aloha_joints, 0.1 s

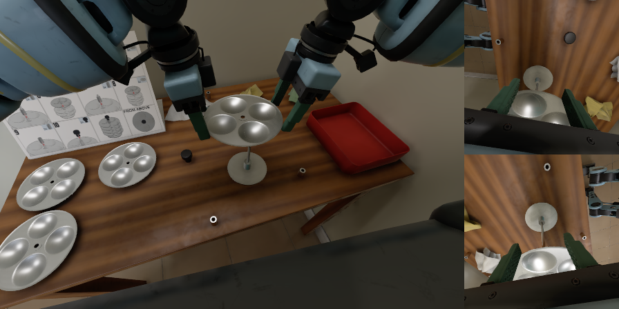R joints 128 48 -82 111 106 -89 -23, 472 -177 214, 2 22 -97, -100 5 -1, 71. L joints 121 14 -73 92 95 -99 -12, 481 -9 217, 0 -14 -99, 100 -3 0, 70. Torso joints 377. Base. Camera 197 -14 471, 58 -12 -80, -20 -98 0
[2.117, 0.239, -1.274, 1.614, 1.652, -1.736, -0.206, 0.64, 2.238, 0.841, -1.434, 1.931, 1.842, -1.557, -0.394, 0.64, 0.377, 0.000, 0.000, 0.000]

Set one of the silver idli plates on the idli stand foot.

[2.112, 0.201, -1.269, 1.563, 1.648, -1.717, -0.308, 0.63, 2.234, 0.866, -1.429, 1.974, 1.835, -1.523, -0.317, 0.63, 0.377, 0.000, 0.000, 0.000]
